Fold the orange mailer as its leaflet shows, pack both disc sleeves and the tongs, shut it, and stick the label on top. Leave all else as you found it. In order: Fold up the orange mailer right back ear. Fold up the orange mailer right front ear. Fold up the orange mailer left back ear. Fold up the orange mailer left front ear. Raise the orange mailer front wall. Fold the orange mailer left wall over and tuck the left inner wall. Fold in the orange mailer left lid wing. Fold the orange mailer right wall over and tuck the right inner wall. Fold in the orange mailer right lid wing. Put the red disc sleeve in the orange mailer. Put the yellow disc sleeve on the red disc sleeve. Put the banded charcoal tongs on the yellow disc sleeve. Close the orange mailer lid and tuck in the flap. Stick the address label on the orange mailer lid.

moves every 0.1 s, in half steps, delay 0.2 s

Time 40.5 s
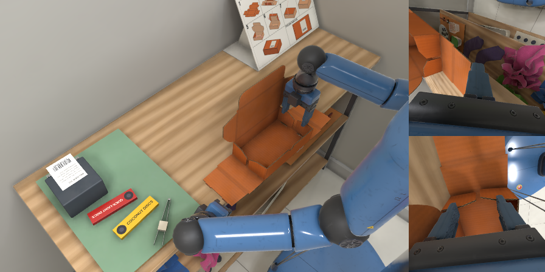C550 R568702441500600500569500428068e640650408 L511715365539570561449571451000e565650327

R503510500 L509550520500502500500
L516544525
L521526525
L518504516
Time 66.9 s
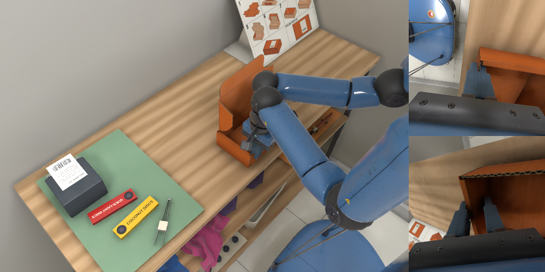C550 R558708453536585538441552438036e614644413 L534708407500600500428500570002e569650335

R498488499491500508500
R498482499487500513500
R498478499482502516500
R497470498477502520500
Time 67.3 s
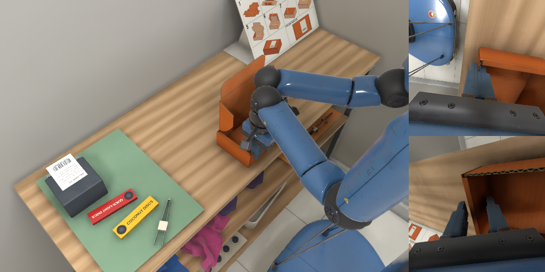C550 R558705453530590532438544435036e617645414 L534708407500600500428500570002e569650335

R496464499475500521500
R497478500484500513500
hold
R500500500
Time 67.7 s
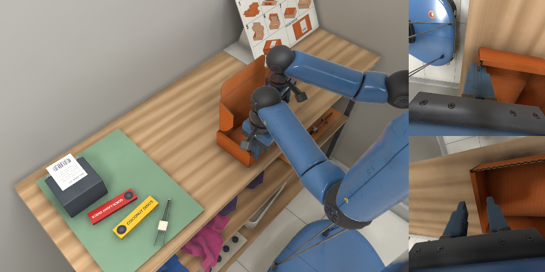C550 R558699452517597517433524430036e622646415 L534708407500600500429500570002e569650335

hold
R502498504500496503514
R514482521498476516500
R526466541492456529500
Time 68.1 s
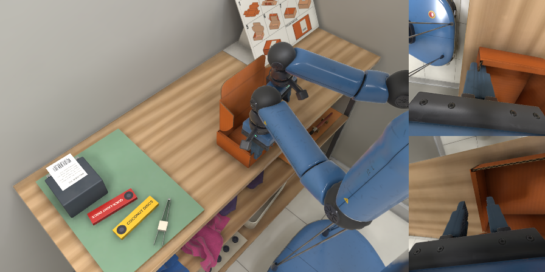C550 R558698453516597517433524429036e623646414 L534708407500600500429500570002e569650335

R526466544489448537500
R521476542490446538500
R515482540491444537500
R509486537491444537500
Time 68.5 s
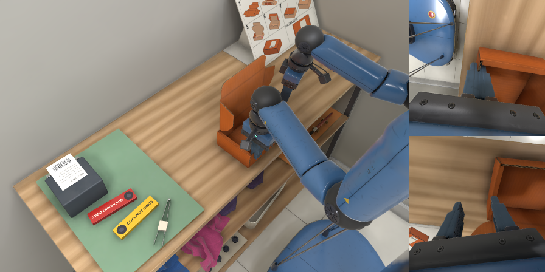C550 R564692461485598511460504408050e638649412 L534708407499600500429500570002e569650335

R500490538491446537500
R489494540490446535500
R474500543489444537500
R462502544490446538500
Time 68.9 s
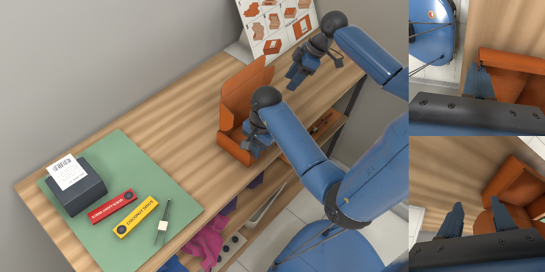C550 R564689470457590491502491400050e640649414 L534708407499600500429500570002e569650336

R456504546491446537500
R454506545490446535500
R457504538492454532500
R462504529495462526500
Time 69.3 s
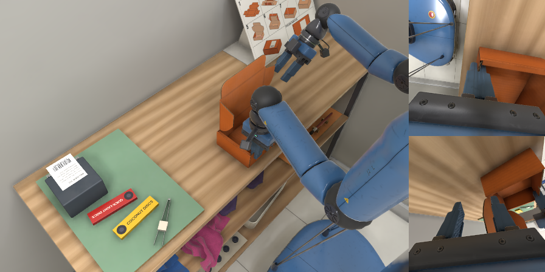C550 R555690480442573463545491411050e630644434 L534708407500600500429500570002e569650335

R465506518495466522500
R453514491495472519500
R440522463496480515500
R458518466498490506500
